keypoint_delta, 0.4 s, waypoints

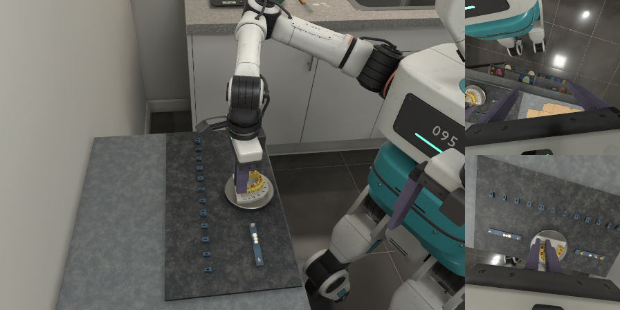R 37 645 562, 0 100 0, -22 0 98, 13. L 319 491 293, 0 100 0, 51 0 -86, 128. Camera 1584, 2 70 72, 100 -3 0

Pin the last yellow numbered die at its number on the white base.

R503507500497501506499500495 L500500500
